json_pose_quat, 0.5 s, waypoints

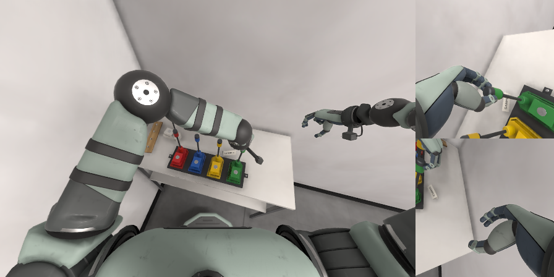R 450 -402 1131, 0 0 -100, 90 43 0, 42, tips 13 12 104, 20 67 105, 5 66 105, -9 34 55. L 431 -161 1031, 1 3 -100, -81 58 1, 15, tips 14 -26 104, 19 -53 105, 6 -53 106, -9 -36 47. Base. Head 0 56. Camera 126 -4 1556, 56 0 -83, 0 -100 0
{"right": {"position": [0.450, -0.402, 1.131], "rotation": [0.001, -0.536, -0.844, -0.001], "gripper": 0.042, "thumb": [0.013, 0.012, 0.104], "index": [0.020, 0.067, 0.105], "middle": [0.005, 0.066, 0.105], "ring": [-0.009, 0.034, 0.055]}, "left": {"position": [0.431, -0.161, 1.031], "rotation": [0.012, -0.456, 0.890, 0.011], "gripper": 0.015, "thumb": [0.014, -0.026, 0.104], "index": [0.019, -0.053, 0.105], "middle": [0.006, -0.053, 0.106], "ring": [-0.009, -0.036, 0.047]}, "base": [0.000, 0.000, 0.000], "head": [-0.002, 0.977]}

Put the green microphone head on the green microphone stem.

{"right": {"position": [0.450, -0.401, 1.132], "rotation": [0.000, -0.536, -0.844, 0.000], "thumb": [0.013, 0.011, 0.104], "ring": [-0.009, 0.034, 0.054]}, "left": {"position": [0.431, -0.161, 1.030], "rotation": [0.011, -0.455, 0.891, 0.013], "gripper": 0.018, "thumb": [0.013, -0.024, 0.104], "index": [0.019, -0.055, 0.105], "middle": [0.006, -0.054, 0.106]}}
